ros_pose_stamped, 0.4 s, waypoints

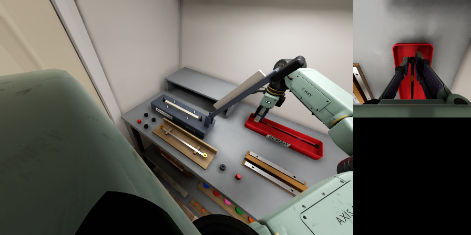R 811 125 54, 0 0 -100, 99 13 0, 14. Base. Head 48 45. Camera 211 60 500, 48 53 -70, 74 -67 0
pose: {position: {x: 0.8112, y: 0.1251, z: 0.0541}, orientation: {x: -0.659, y: -0.753, z: -0.002, w: 0.000}}
gripper: {position: 0.0145}
base: {forward: 0.0000, left: 0.0000, turn_left: 0.000}
head: {pan: 0.832, tilt: 0.778}

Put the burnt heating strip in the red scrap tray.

pose: {position: {x: 0.8115, y: 0.1238, z: 0.0259}, orientation: {x: -0.660, y: -0.752, z: -0.002, w: 0.000}}
gripper: {position: 0.0094}
base: {forward: -0.0001, left: 0.0001, turn_left: 0.000}
head: {pan: 0.830, tilt: 0.779}
